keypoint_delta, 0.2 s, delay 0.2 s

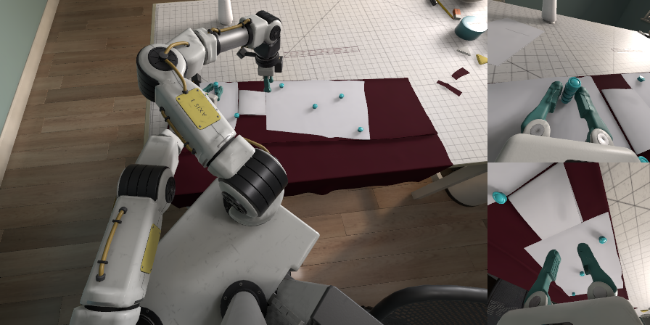R 81 612 560, 13 99 -5, 20 2 98, 27. L -101 667 584, 34 32 89, 94 0 -35, 20. Camera 697, 0 91 41, 100 0 0

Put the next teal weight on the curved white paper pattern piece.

R433494512437500513432499514 L500501500495499502504499498
